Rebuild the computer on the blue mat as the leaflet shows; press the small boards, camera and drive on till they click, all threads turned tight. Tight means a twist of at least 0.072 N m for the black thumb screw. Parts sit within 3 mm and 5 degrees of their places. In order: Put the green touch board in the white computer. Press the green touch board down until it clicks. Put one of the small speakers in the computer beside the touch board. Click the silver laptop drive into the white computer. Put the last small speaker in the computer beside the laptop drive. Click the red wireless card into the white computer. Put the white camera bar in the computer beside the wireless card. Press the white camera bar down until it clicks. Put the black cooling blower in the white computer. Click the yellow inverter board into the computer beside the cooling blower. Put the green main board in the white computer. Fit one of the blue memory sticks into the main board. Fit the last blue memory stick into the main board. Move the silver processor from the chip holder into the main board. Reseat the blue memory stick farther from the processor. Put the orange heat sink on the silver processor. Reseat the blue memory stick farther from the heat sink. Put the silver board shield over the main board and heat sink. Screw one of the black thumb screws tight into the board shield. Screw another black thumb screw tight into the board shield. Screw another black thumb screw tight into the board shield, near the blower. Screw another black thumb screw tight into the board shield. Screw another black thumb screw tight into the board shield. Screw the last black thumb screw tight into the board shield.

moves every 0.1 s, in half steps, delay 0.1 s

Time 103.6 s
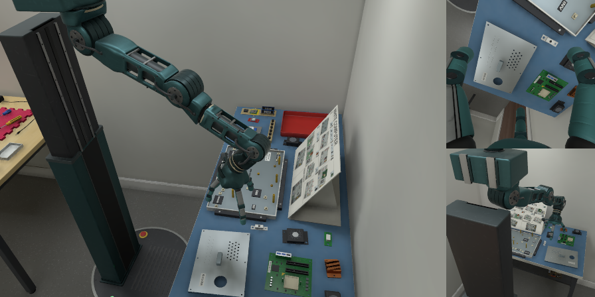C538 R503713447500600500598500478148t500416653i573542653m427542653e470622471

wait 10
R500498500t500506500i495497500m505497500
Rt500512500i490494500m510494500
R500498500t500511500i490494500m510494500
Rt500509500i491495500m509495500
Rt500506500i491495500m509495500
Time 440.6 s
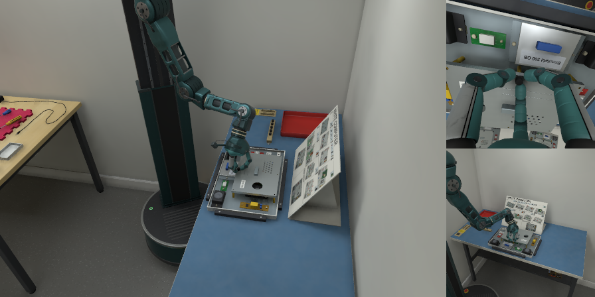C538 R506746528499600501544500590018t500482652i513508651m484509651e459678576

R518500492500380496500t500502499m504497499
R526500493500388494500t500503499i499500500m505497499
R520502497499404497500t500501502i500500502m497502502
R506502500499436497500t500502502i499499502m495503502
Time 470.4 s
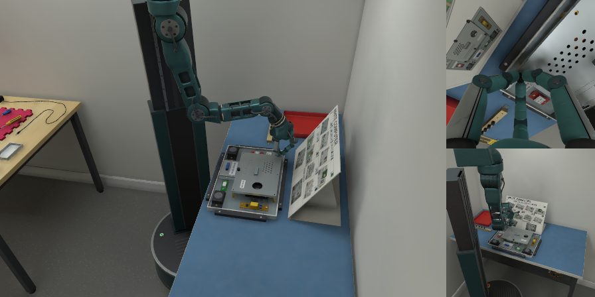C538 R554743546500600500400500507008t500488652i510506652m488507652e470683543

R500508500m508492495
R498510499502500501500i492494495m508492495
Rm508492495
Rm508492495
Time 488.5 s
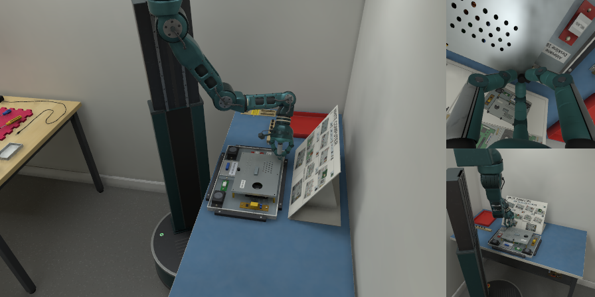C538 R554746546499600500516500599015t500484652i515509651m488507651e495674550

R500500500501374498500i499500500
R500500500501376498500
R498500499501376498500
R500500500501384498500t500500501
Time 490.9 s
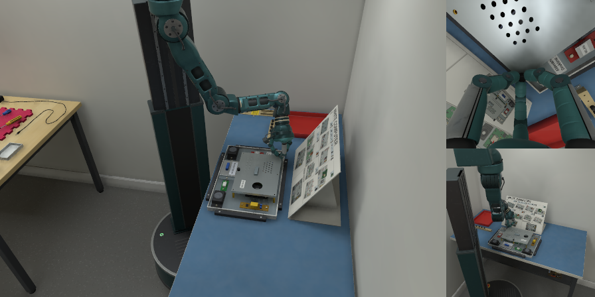C538 R554746546501600501500499600007t500489651i513507652m491505649e488678549

R496500500499620502500t500497501i501500500m501500500
R496500500501554503500t500496501i501501500m500500499
R497500501501460503500t500496500i502501500m499500499
R497502501500398500500t500497500i502501500m499501499
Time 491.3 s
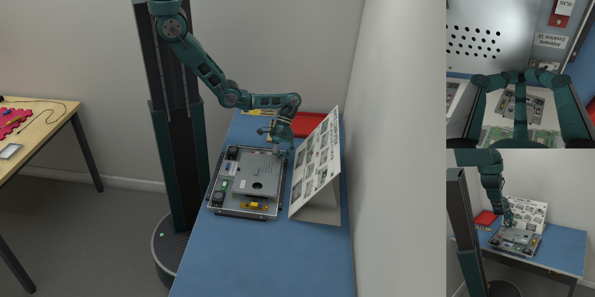C538 R554746546500600500553499585011t500486652i514508652m490506649e501671550

R497500501500378500500t500496501i503502500m498501500
R498500499500374500500t500496501i504502500
R501500498501374498500t500496501
R501502498499374497500i500500501
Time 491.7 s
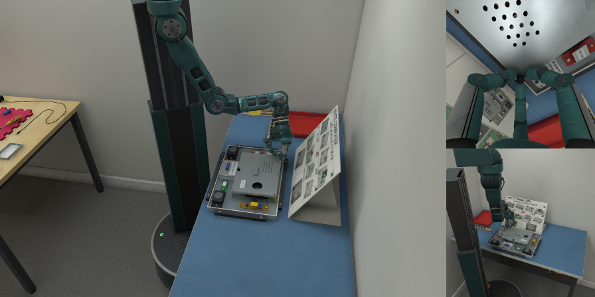C538 R553746546499600501473499596018t500483652i517510652m487508649e488678549

R501502498500374496500i499499500
R501500498500380496500
R501500496501392496500t500501500
R503498497500406496500t500504500i499499501m498501503
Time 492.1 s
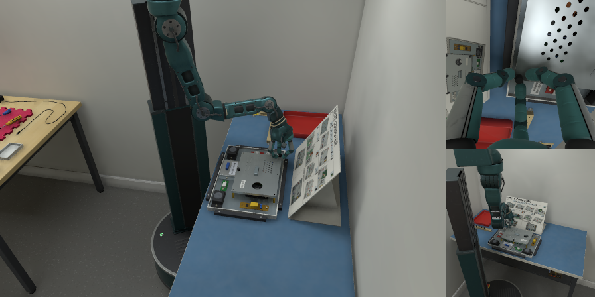C538 R553746546498600500411498545018t500481652i516509651m487507649e474682545

R505498498500436496500t500505500
R505498498501470498500t500505500i498499501m499500503
R503500499501498498500t500504500i497498501m502499501
R500500500501522498500m504498500
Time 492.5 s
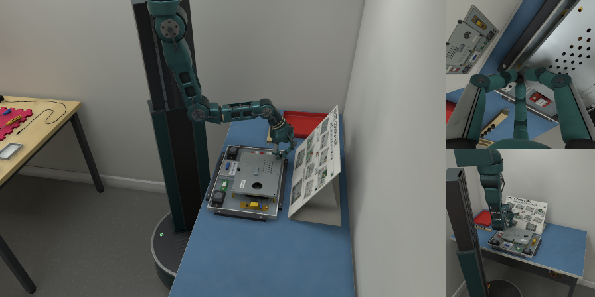C538 R554746546499600500400499508015t500486653i514508652m485508652e471683543

R499500502500554500500t500502499i498499499m503498498
R500502500500584500500t500507496i493496495m508495495
R500502500500604500500t500512494i489494493m513493492
R500500500500614500500t500513493i488493492m514492491
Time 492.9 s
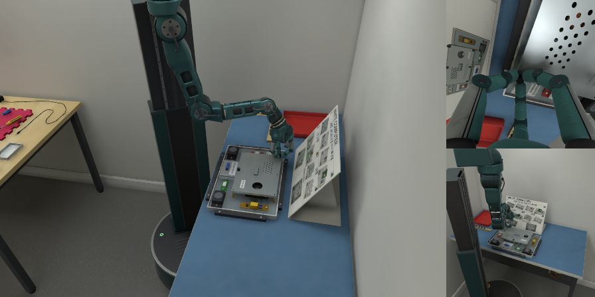C538 R553746546500600501413499549009t500487652i510506650m488507651e472683545

R502498501500620500500i489494494
R501498498497624501500
R497500497499624504500i487492492m510494494
R491500496500624504500t500511494i486491492m506497497
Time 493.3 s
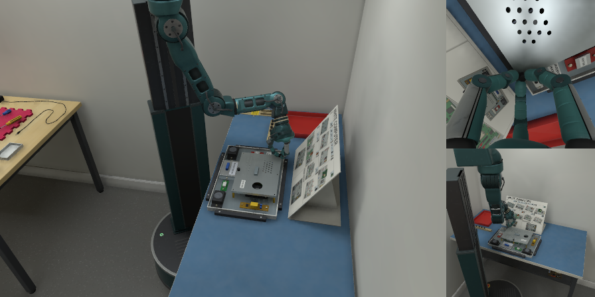C538 R555746546501600500479500598007t500489651i514508652m493504649e484679549

R492500499501624503500t500503499i494496497m502499499
R494500500501620503500t500497501i501500500m499500500
R496500500499554502500t500496501
R497502501499462502500t500496501i502501500m499501500
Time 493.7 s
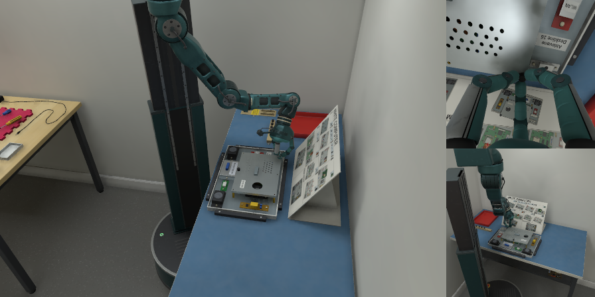C538 R554746546501600500558499582010t500488652i514508652m490506650e499672550

R497502503502398501500t500497501i502501500m499501500
R496500500502378501500t500495501i503502500m497501500
R498502499500374500500t500495500
R500502500500374500500t500495500i500500499
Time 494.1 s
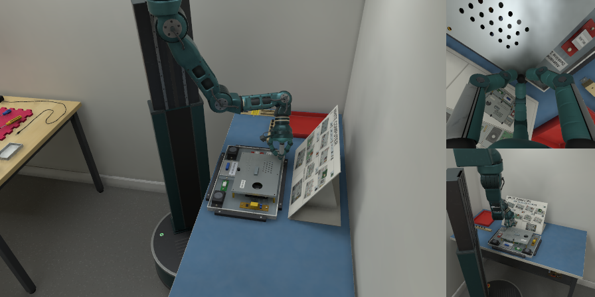C538 R553746546499600501495499600017t500484652i517510652m487507650e491676550

R500502500501376498500t500496500i499499500m500500499
R500500500501376498500
R501500498501380496500t500500501m501500499
R503498499501392496500t500502500
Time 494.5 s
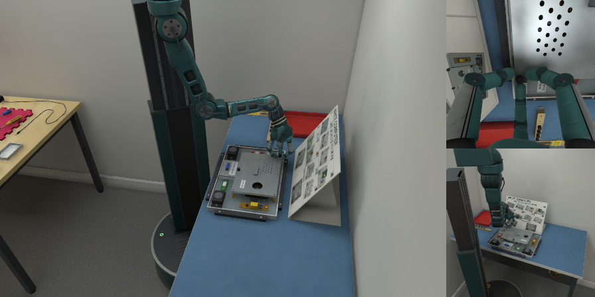C538 R553746546498600500421498561020t500480652i516509651m487508650e477682546

R503498499501408496500t500503500i499499501m498501503
R504498500501438496500t500505500i498499501m499501503
R503500499501468496500i497498501
R503500499501496498500t500505500i497498501m503498501
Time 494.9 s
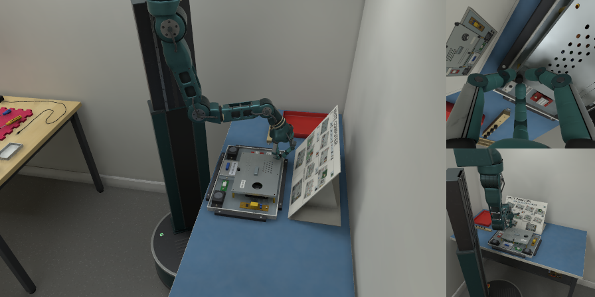C538 R553746546499600500401499510017t500484652i514508652m485509652e471683544

R502500501501520498500i497498500m504498500
R500502500500556500500t500503498i497498498m504498498
R500502500500584500500t500506496i493496495m508495495
R502502501500602500500t500510494i490494493m512493492
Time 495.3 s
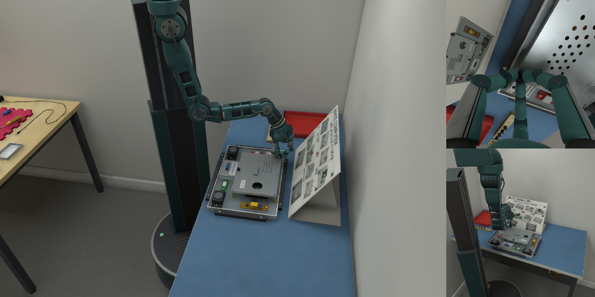C538 R553746546499600500406499533010t500486652i510506651m487507652e471683544

R502500501500614500500t500511494i489494493m514492491
R502498501500622500500t500511495
R503498499497624501500m513492492
R497500497499624502500i487492492m510494494
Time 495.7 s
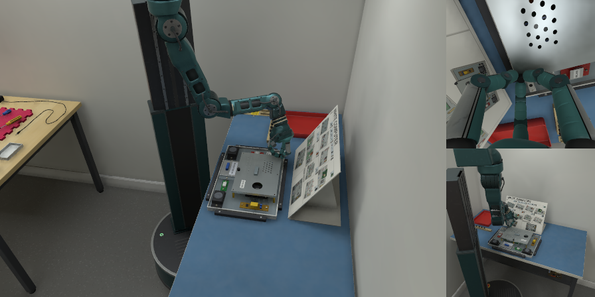C538 R554746546501600501458499591009t500486652i512507651m491505650e480681548

R493500497499622504500t500511495i486491493m505496497
R486502497500624504500t500505497i492495496m499500500
R484502496500624504500t500500499i498499499m494503503
R488500497500590504500t500497501m494503503
